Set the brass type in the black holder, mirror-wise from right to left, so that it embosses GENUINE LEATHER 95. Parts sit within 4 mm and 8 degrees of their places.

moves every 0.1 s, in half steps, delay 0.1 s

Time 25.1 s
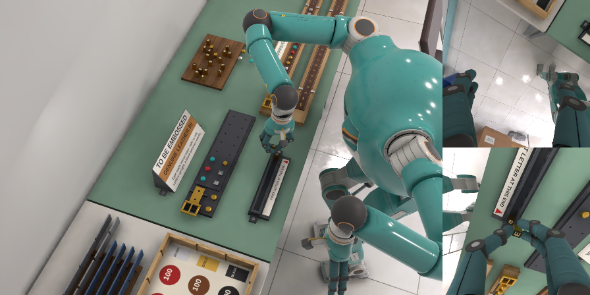C553 R544829494496600502401496486007t500487646i512510646m488514647e528766565 L564789381500600500491500600126t500575645i512426647m488426647e629763366

R504516486
R500512497499502498500
R500508500
hold
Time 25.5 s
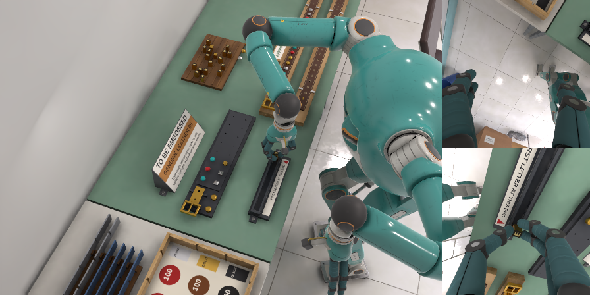C553 R545831492496600501401496489007t500487646i512510646m488514647e528767563 L564789381500600500491500600126t500575645i512426647m488426647e629763366

hold
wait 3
R501506502498498504500e500494503
R504512502498498507500
R504512502
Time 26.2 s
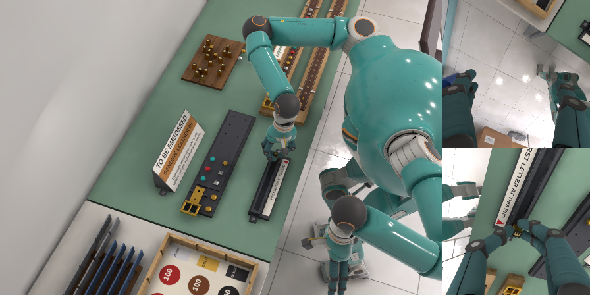C553 R545833492494600500401495488007t500487646i512510646m488514647e528767563 L564789381500600500491500600126t500575645i512426647m488426647e629764366

R500512500
R498514501
R500512500
R500512500
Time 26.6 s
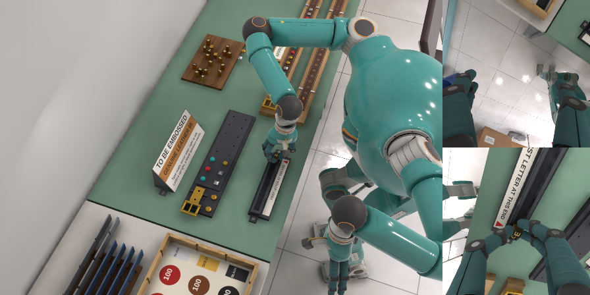C553 R545835492493600500401493488007t500487646i512510646m488514647e528768563 L564789381500600500491500600126t500575645i512426647m488426647e629764366

R501512502
R501508504
hold
R500500503
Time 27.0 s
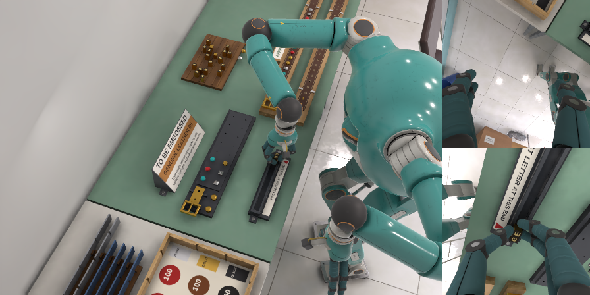C553 R545837493493600500401494488007t500487646i512510646m488513647e528770563 L564789381500600500491500600126t500575645i512426647m488426647e629764366

hold
hold
hold
Rt500501499m500497499
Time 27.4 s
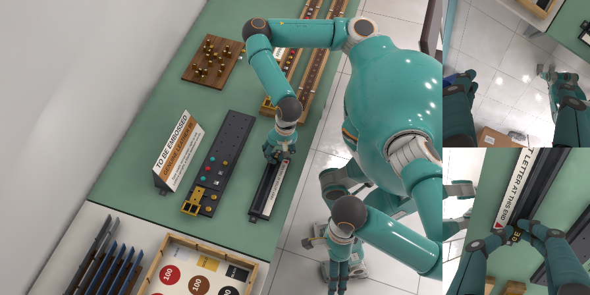C553 R545837493493600500401494488007t500487646i512510646m488513647e528770564 L564789381500600500491500600126t500575645i512426647m488426647e629764366

Rt500501500m500499500
R498500501t500498500i500502500m500502500
Rt500498500
Rm500502500
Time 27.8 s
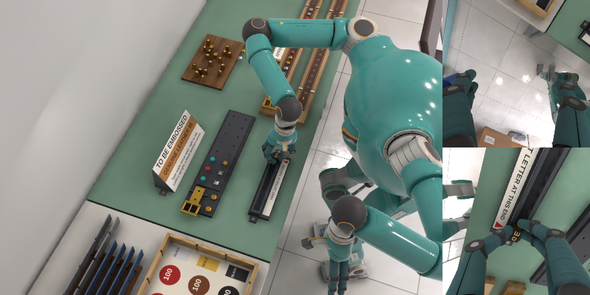C553 R545837493493600500401494488011t500485646i512511646m488515647e528770564 L564789381500600500491500600126t500575645i512426647m488426647e629764366

Rm500501500
Ri500501500
hold
R497496500m500499500
R498488501i500501501
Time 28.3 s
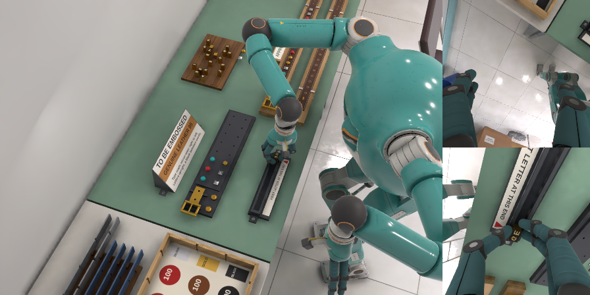C553 R545837493493600500401494488012t500485646i512512646m488516647e528770564 L564789381500600500491500600126t500575645i512426647m488426647e629764366

R498474501
R497458505500504503500
R484456525500512506500i500501500
R466466552499518508500
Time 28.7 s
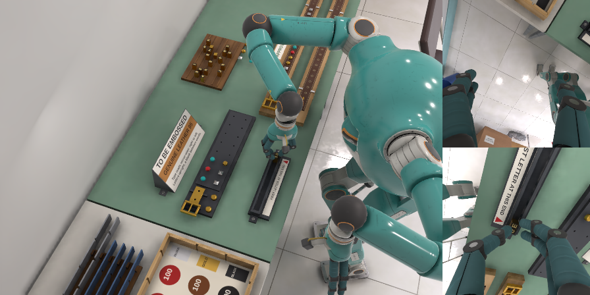C553 R543830495491600501401491492012t500484646i512513647m488515647e528765567 L564789381500600500491500600126t500575645i512426647m488426647e629764366

R449476575498526513500
R439484591499532517500i500501500e518478593
R436490599497536518500e526482597
R434492601494538521500e535486597
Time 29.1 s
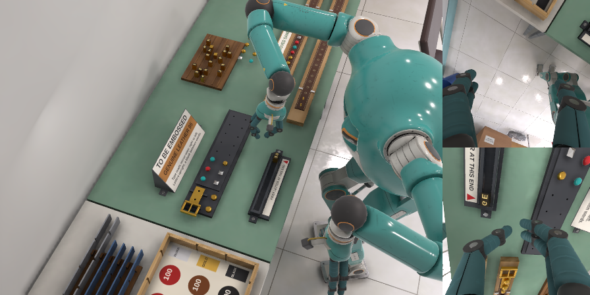C553 R530825514480598502403480515013t500484646i512514647m488515647e532760587 L564789381500600500491500600126t500575645i512426647m488426647e629764366

R435494602494542524500
R438494602493544525500
R440498604490542525500
R440500604487542525500
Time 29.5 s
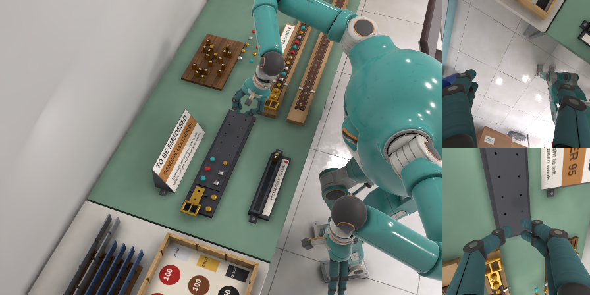C553 R518824534466594504416467543013t500484646i512514647m488515647e539760603 L564789381500600500491500600126t500575645i512426647m488426647e629763366

R440502604486542526500
R441504605484540527500e569498575
R442504607483538526500
R442506607481536524500
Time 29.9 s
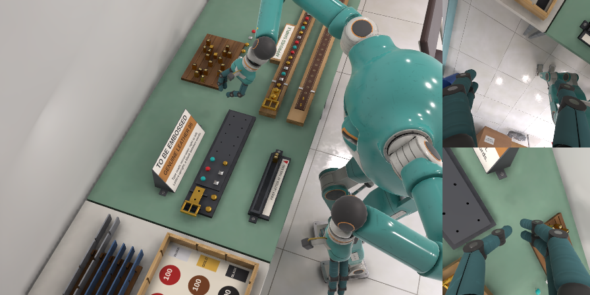C553 R504825557450586507441460570013t500484646i512514647m488515647e553761621 L564789381500600500491500600126t500575645i512426647m488426647e629763366

R445510607483532523500
R446512609483528520500
R451512599485524519500
R461514580489518515500
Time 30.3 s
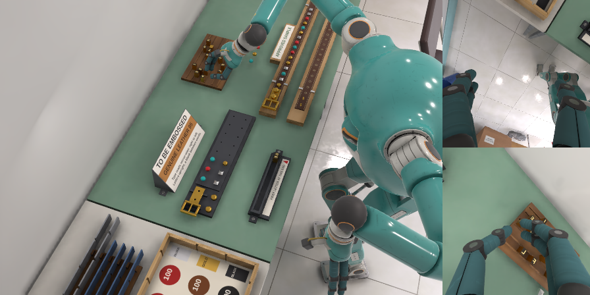C553 R491827582437577509468464588013t500484646i512514647m488515647e571761634 L564789381500600500491500600126t500575645i512426647m488426647e629763366

R474516555492512509500
R485520529494506505500
R495518512497504503500
R498512504
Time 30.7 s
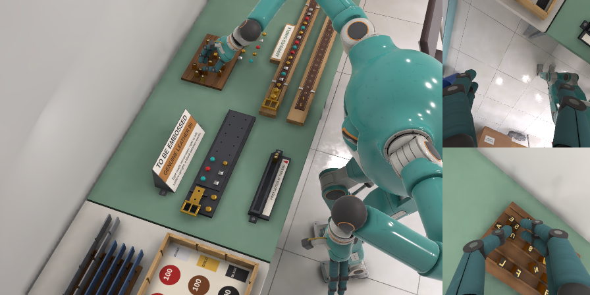C553 R487831590434575509475467591013t500484646i512514647m488515647e574762636 L564789381500600500491500600126t500575645i512426647m488426647e629763366

R500506500
hold
hold
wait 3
R502508499
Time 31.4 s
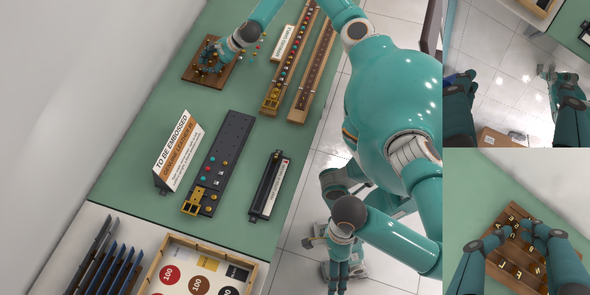C553 R487832590434575510475467591013t500484646i512514647m488515647e573762636 L564789381500600500491500600126t500575645i512426647m488426647e629763366

R504514499500500503500
R504512499
R503508500
R500512500
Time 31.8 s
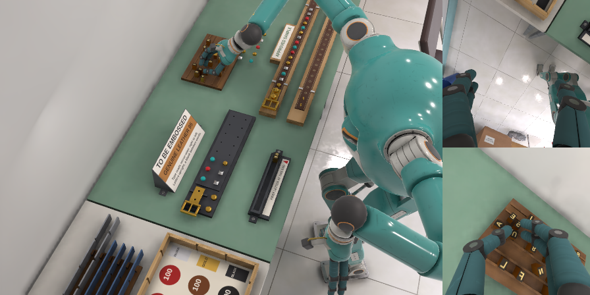C553 R487834590433574509476467591013t500484646i512514647m488515647e573763636 L564789381500600500491500600126t500575645i512426647m488426647e629763366

R500516500
R500514500
R500510500
R500506500
